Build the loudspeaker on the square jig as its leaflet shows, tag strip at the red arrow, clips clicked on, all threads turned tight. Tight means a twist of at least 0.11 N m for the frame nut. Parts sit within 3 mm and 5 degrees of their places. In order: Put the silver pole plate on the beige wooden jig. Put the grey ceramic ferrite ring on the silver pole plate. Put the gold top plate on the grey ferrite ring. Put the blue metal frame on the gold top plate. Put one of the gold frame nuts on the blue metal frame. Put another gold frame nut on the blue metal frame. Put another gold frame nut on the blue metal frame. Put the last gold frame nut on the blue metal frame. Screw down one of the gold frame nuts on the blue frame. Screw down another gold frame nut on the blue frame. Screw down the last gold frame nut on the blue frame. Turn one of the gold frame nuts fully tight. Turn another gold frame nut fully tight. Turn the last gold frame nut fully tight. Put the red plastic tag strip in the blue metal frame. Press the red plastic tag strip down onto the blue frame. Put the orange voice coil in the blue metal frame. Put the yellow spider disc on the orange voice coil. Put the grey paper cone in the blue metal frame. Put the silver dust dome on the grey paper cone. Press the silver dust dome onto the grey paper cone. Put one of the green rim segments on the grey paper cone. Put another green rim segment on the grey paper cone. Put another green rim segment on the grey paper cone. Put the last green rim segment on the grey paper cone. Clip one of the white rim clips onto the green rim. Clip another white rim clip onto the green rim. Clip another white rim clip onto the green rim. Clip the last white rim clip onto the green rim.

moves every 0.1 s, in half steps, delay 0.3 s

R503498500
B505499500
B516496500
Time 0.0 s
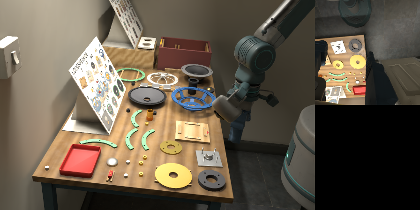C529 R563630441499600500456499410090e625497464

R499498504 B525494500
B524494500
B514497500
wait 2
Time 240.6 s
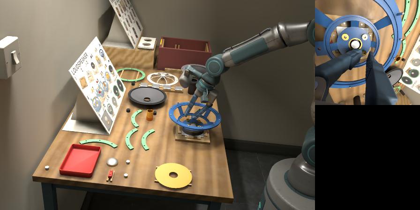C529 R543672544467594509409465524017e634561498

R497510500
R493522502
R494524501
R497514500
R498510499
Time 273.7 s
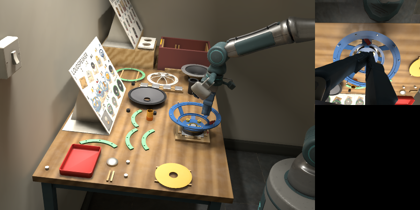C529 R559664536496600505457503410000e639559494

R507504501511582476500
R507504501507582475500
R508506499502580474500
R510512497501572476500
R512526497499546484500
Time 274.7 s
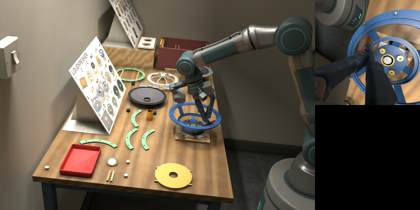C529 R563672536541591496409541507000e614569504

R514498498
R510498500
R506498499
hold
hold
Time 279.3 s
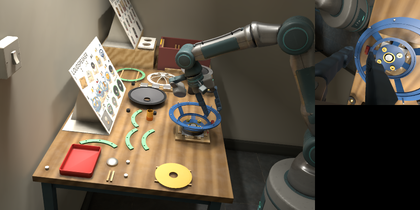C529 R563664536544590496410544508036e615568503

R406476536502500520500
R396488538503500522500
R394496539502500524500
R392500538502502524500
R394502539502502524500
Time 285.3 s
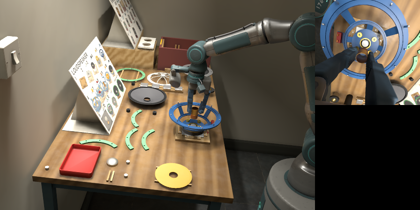C529 R546667543500600500400500508028e623564502

R497512468
R499518472
R499522484
R501514496
hold
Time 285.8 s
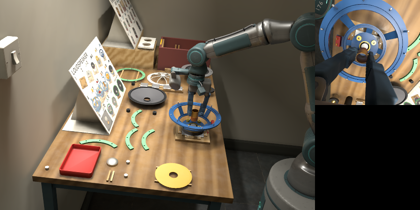C529 R546669539500600500400500509028e623564501

hold
hold
R501500498
R501504498
R501506498
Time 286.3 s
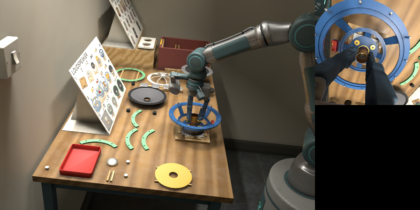C529 R545672538500600500400500509028e622565501

R503508500
R503510500
R503510500
R501508498
R501508498
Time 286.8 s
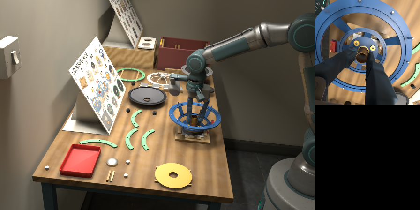C529 R546674537500600500400500509028e622565501

R501506498
hold
hold
R502498501
hold
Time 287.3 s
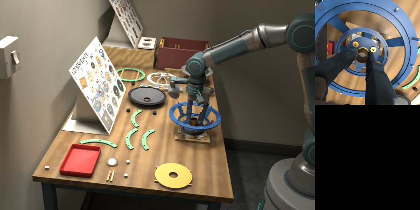C529 R545677537500600500400500509028e620565502

hold
R501498498
R501498498500500500510
hold
hold
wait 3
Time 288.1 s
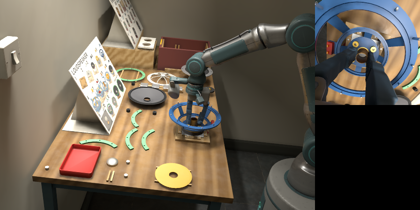C529 R545677537500600500400500509029e620566502

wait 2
R500490500
R498476499
R498462499
R498448499
R500454500
hold
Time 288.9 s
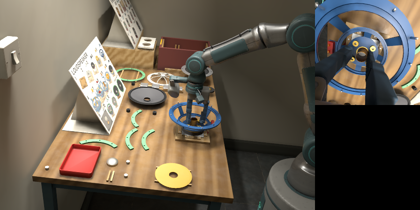C529 R545675538500600500400500509038e621565502

hold
hold
hold
R488480473493500502515
R475464445485500506500
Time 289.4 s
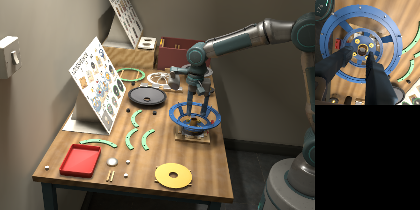C529 R545667538500600500400500509038e623564500

R463456423481500508500
R459456412478500508500
R454460406475500509500
R453468405474502510500
R452480402471502511500
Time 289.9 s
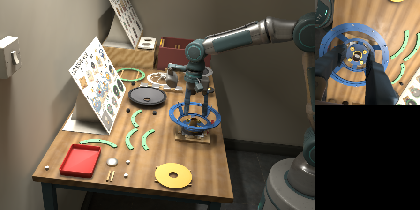C529 R540661528497600491400497509053e624564498

R452490399471502511500
R451504401471502511500
R452516402474502510500
R457534408474502510500
R461550414475504509500
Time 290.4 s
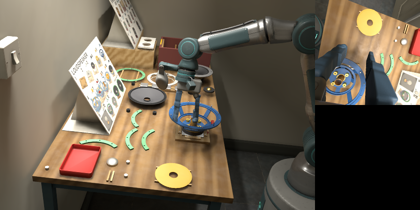C529 R527654502488594469401492512053e621564495

R463562423478504508500
R466570430479502507500
R471566439482502506500
R477556449485504506500
R488532470
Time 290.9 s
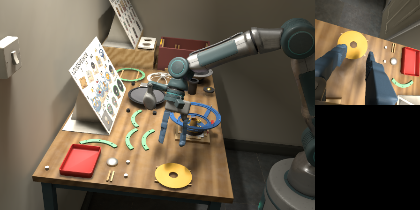C529 R514665478481584450402487516053e611569494

hold
R503498502499500502500
R504498501
hold
hold
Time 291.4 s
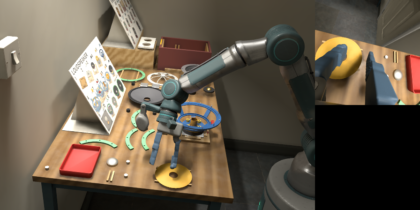C529 R509677467477578442403486519053e602573493

R502498501
hold
R503496502
R503496502
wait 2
R504514501
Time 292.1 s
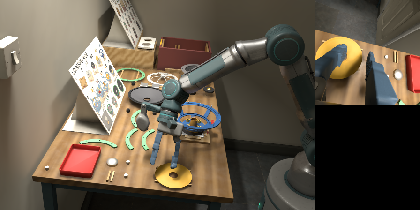C529 R509677467477578442403485519053e602573493

R506530499499500502500
R506534499
R504528501
R503518500
R503510500
R503504500
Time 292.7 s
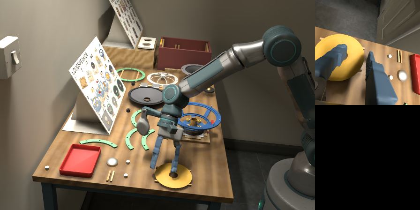C529 R509682467477578442403485519053e600575493

R504500501500500500493
hold
R507498501
hold
hold
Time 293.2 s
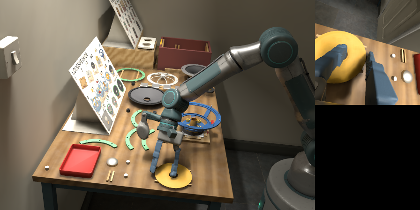C529 R510686467476578442403485519053e598576494

hold
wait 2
R502488501
R502476501
R502462501
R503458500
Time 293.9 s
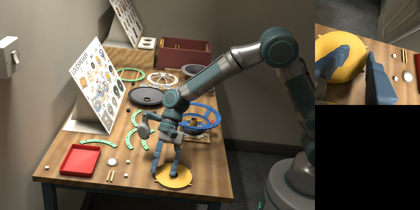C529 R510686467477578442403485519047e599576494

R503472500
hold
hold
hold
R505466509
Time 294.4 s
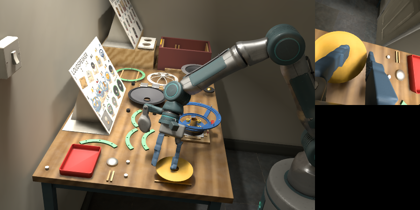C529 R510678467476578442403485519047e602573493

R508436516
R510414526500498500500
R513410533
R517418549500498500500
R524432567500496500500
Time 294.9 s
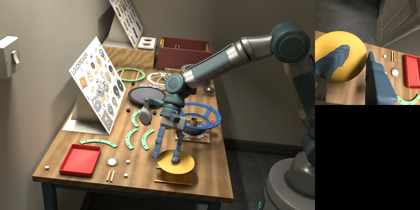C529 R511670469476578442403485519047e606571493

R527454582
R531476590498496499500
R533490594498494499500
R533498597498494499500
R533500597500494497500
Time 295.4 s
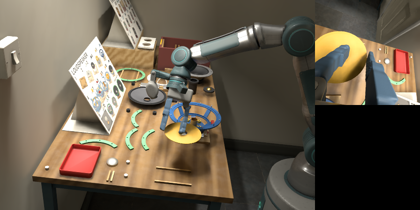C529 R517652486478578441403485517047e615567497

R533500597
R535504595501496498500
R533510594500494500500
R531528590
R527544582501496498500
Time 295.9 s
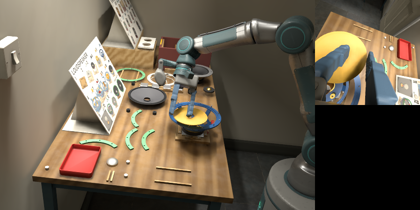C529 R525652513482578440402486513047e615569507

R523552561501496498500
R515550542
R508530519
R504510505
hold
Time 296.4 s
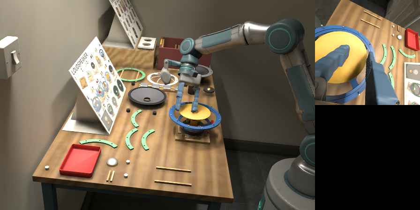C529 R533662534485577439401487509047e612574519

hold
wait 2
R501496496
hold
R501498496
hold
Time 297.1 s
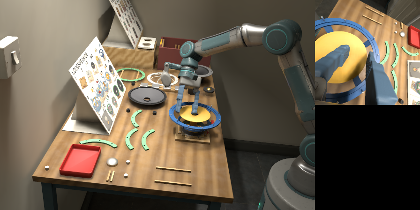C529 R533665535485578439401487509047e611576521

hold
hold
R503508500
R503518500497500500500
R501518498
R501512498
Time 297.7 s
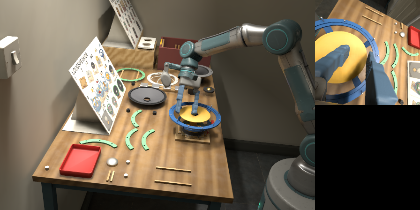C529 R533665535485578439401487509047e611575521

hold
hold
R501498498
hold
R501498498500500500504
hold
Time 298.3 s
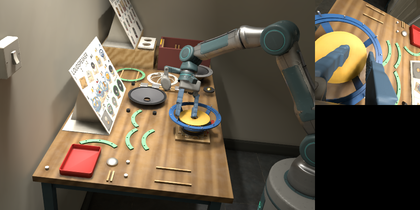C529 R533669535485577438401487509047e610577522

hold
hold
R501496498
R501484498
R502472501500500500530
R510462513
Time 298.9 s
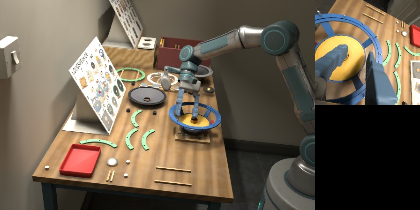C529 R533669535485577438401487509051e610577522

R519456525
R521456529
R518462526
R512478514
hold
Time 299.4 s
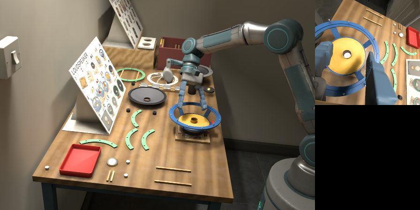C529 R536660539484577438401487509081e612575522

hold
hold
R487498513510476497460
R475498529519452495460
R461502540525436494460
R459502546529428495500
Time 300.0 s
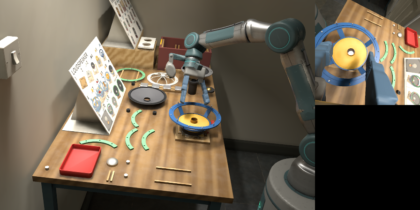C529 R537657542485577438401487509081e614575523

R455502548531426499466
R453502550532426505500
R452504552532426507500
R449506552533426510500
R445518551530426513500
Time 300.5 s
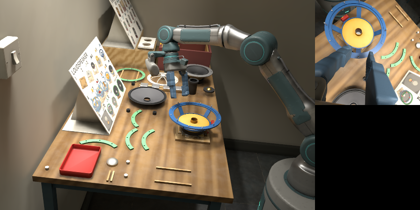C529 R527657553519589459413496451041e594591527

R444530553528426519500
R443546554526426522500
R445556551523430526500
R451558543519440525500
R463546532514454521500
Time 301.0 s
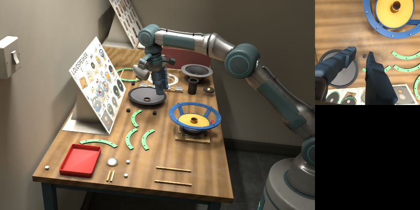C529 R513661568522598501463509408031e583600523

R479526517507474513500
R494506505
hold
hold
R503518500502500501494
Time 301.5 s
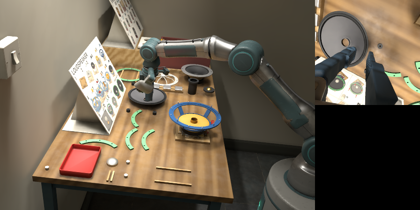C529 R501674578500598520507520402031e585596521

R504540501502500501492
R504548505
R501540508499500502496
R501526511
R501514511
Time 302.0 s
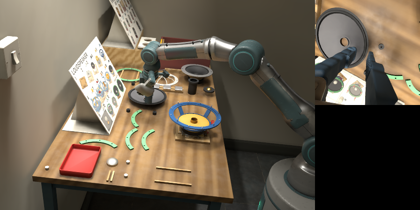C529 R501679578499598521507521403024e585596521

hold
hold
R501496498500500500490
R501496498500500500489
hold
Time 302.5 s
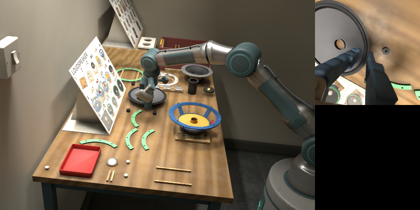C529 R501686581498598520507521402020e584599523

hold
hold
R501498498502500501497
hold
R501498498500500500500
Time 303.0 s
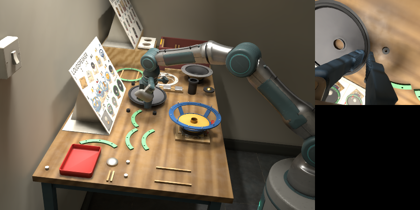C529 R501686581498598520507521402010e584599523

R501496498
R503486500
R503474500
R501458498
R502452497500500500504
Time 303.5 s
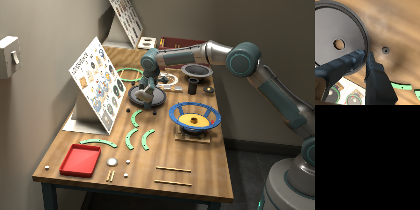C529 R501686580498598521507521402010e584599523

R502466497
hold
hold
hold
R502496497500500500524
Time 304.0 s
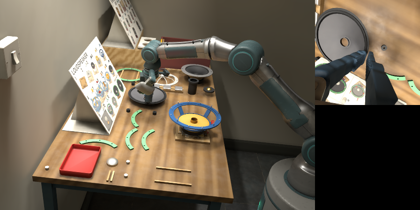C529 R501677580498598521507521402007e586597522

R504498495
hold
hold
hold
R502514504500500500494
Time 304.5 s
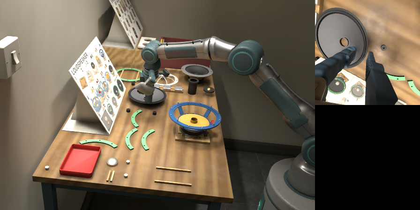C529 R502677580498598521507521402031e586597522

R502530507500500500491
R501538508
R501530508500500500492
R501518508
R501508508
hold
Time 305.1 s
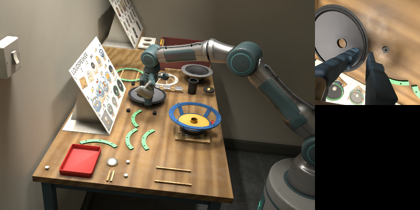C529 R501683581498598521507521402022e585599523

hold
R501498498500500500488
hold
hold
hold
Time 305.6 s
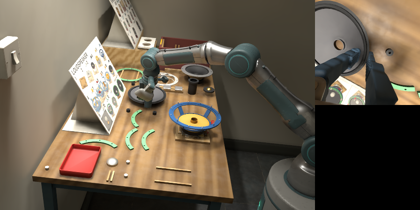C529 R501686583498598521507521402020e584600525

hold
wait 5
R503496500500500500521
hold
hold
R501498498
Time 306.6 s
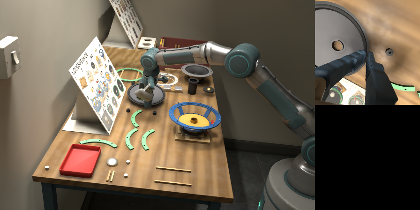C529 R501686583498598520507521402006e584601525

R501494498
R501488498
R501484498
R501484498
R501484498500500500503
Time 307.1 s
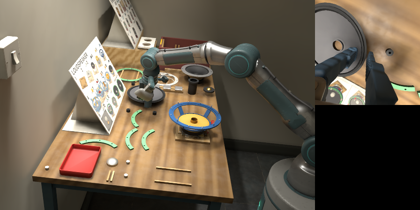C529 R501686583499598520507520402027e584601525

R501482498503500500500
R497478498507500501500
R494472495514500501500
R494474495514500501500
hold
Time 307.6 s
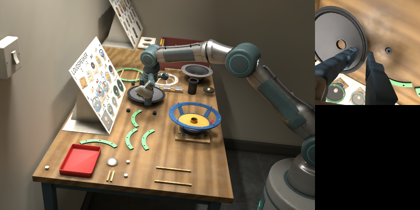C529 R501682583499598521507521402028e584600524

R501496498
hold
hold
hold
hold
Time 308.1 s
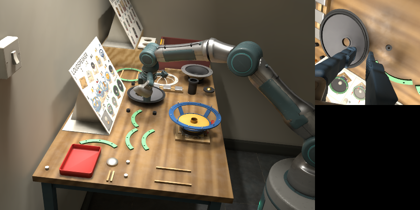C529 R500678582498596529507529404030e584597521

R503498500
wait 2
R503496500
hold
R503500500502500501495
R503512502
R504524505503500500492
R502530507503500500500
R501528506
R502520507502500501500
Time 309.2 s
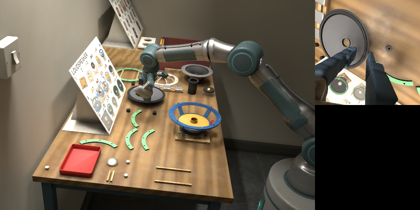C529 R500679583498596529506529405027e585597521

R502512507
R502502507
R502498504500500500497
R502496501
hold
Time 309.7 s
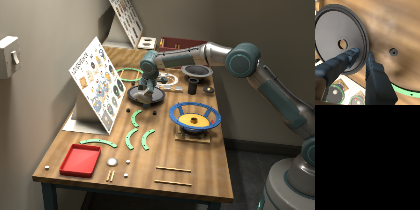C529 R500686585498595531506531405022e583599522

hold
hold
hold
R501496498500500500497
hold
hold
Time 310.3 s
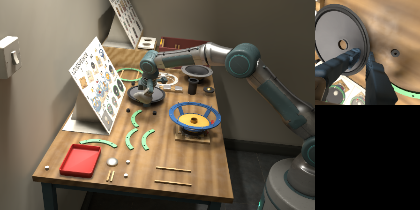C529 R500686585498595531506531405019e583600523

hold
R503498500500500500491
hold
hold
hold
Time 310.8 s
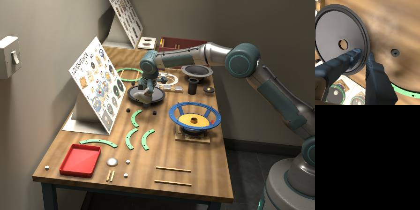C529 R500686585498595531507531405017e583600523

hold
hold
R501502498497502500504
hold
R504500498497500500500
R504500498
